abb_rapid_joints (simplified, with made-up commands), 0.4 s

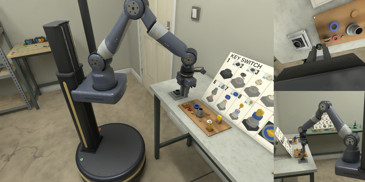R joints 6 46 80 2 55 -41, 547 -44 870, -2 3 -100, 56 -83 -4, 22. Torso joints 487. Base. Camera 492 -856 1417, -21 81 -55, 97 22 -6
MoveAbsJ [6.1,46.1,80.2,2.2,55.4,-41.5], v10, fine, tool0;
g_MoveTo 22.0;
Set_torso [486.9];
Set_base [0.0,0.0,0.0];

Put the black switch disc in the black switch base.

MoveAbsJ [0.3,44.6,83.2,9.4,58.3,-40.4], v300, fine, tool0;
g_MoveTo 15.8;
Set_base [0.0,0.1,0.0];
